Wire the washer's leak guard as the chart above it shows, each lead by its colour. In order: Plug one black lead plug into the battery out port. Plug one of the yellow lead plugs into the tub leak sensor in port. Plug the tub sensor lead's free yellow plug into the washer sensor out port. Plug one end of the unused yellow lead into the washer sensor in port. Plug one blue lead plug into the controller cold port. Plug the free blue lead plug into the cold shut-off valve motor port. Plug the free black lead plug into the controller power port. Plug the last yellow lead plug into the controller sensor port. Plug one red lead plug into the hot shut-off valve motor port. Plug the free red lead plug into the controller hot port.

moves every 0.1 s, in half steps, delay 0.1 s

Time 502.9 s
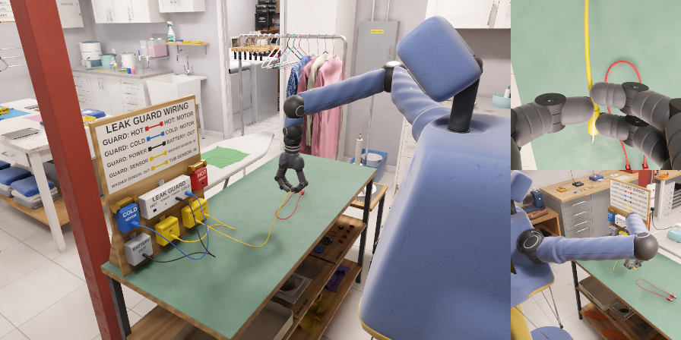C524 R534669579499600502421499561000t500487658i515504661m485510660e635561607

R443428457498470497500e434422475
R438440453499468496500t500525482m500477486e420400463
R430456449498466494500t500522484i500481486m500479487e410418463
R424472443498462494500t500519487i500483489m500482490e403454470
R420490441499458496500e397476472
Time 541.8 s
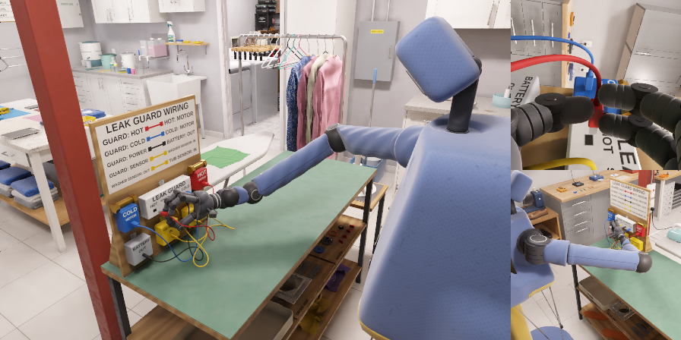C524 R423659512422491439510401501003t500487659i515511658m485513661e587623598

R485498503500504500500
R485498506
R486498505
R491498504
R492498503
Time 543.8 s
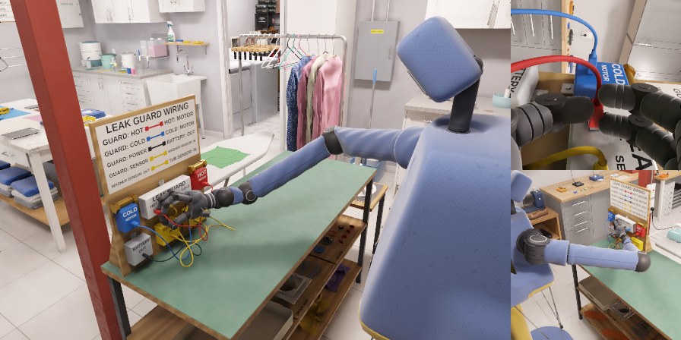C524 R417659515420491441510401502003t500487659i515511658m485514661e584625597

R479496515
hold
hold
hold
R489496505
R492496503
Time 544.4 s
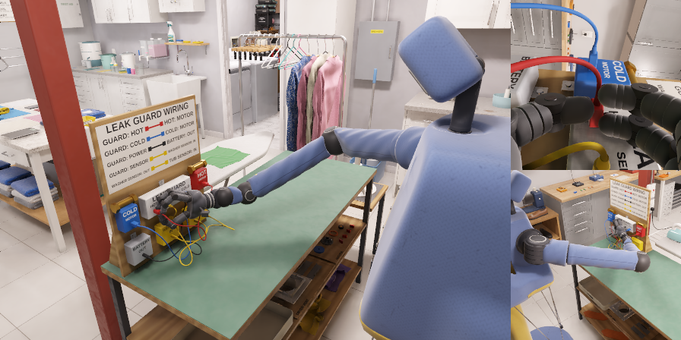C524 R417659516419491441510401502003t500487659i515511658m485514661e583625596

R497496500
R502496496
Re496492501
hold
hold
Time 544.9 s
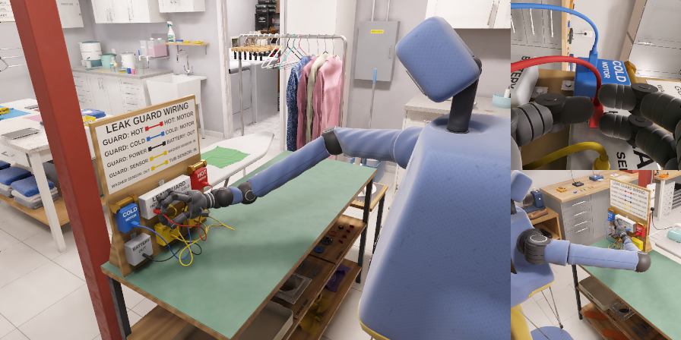C524 R417659516419491442510401502003t500487659i515511658m485514661e583624597

hold
Rt500526480i500483490m500475485
Rt500517487i500490494m500484490
Rt500499497i500504499m500500496
Rt500489500i500513502m500510499
Rt500486500i500514503m500512499
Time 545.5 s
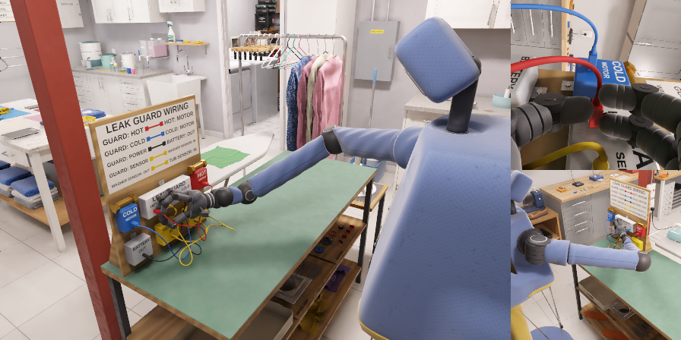C524 R417659516420491441511401502008t500484658i515514657m485515659e583624597

Rt500486501i500514503m500512500
Rt500490500i500506501m500506500
Ri500501500m500501500
hold
Rt500499500
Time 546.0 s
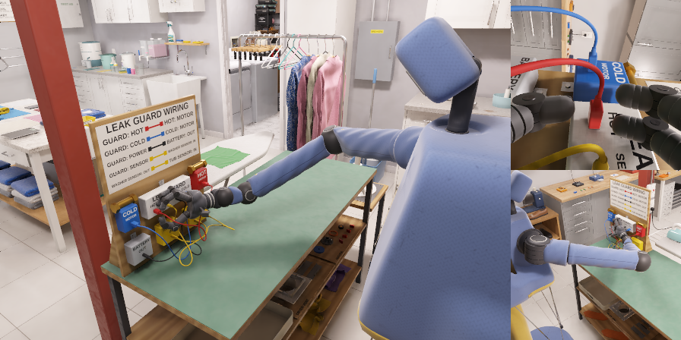C524 R417659515420491441510401502034t500469658i515525660m485525660e583624597

Rt500501500
Rt500502500
Rt500503500
Rt500503500
Rt500503500
R504498499t500503500
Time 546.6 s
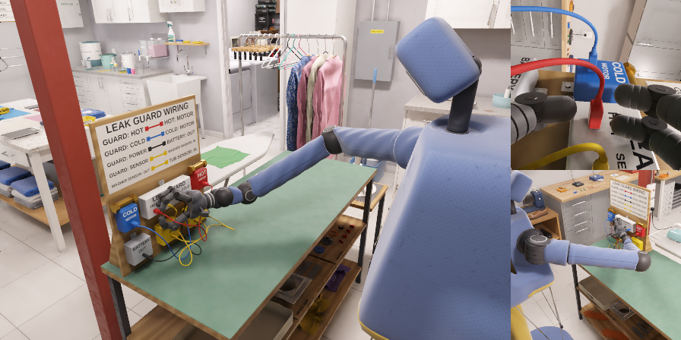C524 R417659516420491441510401502030t500472658i515525660m485525660e583624597

R508498501
R518496505
R527494508
R538492510
R547488511
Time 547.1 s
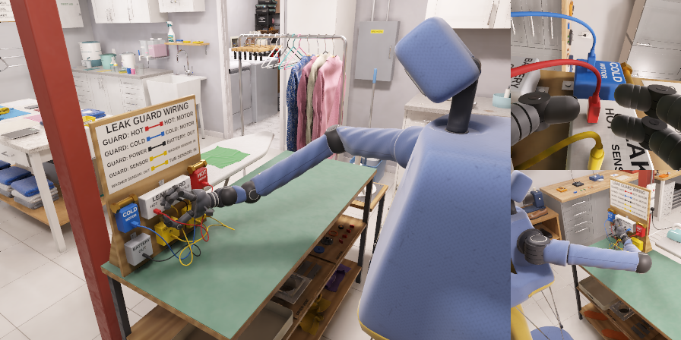C524 R423659518420491441510401502028t500474658i515525660m485525660e589624599

R550482512e541482517
R549474507e541476517
R544460503e544474518
R541448503e543472516
R537438501502500499500e541460517
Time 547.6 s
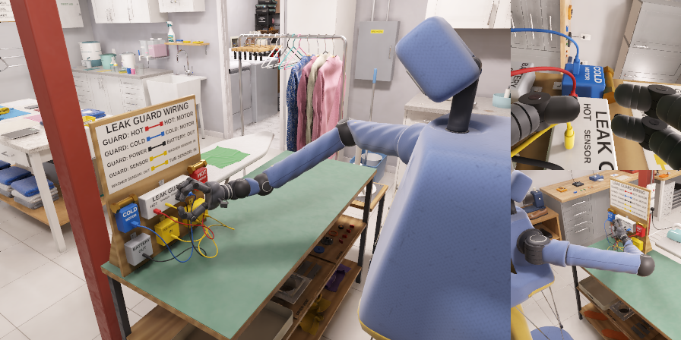C524 R436650520420491441510401501028t500474658i515525660m485525660e602616604

R536430499505500497500
R536432492511500488500
R539438483517500479500
R540446474525500470500e540410511
R540456467532502463500e532420507
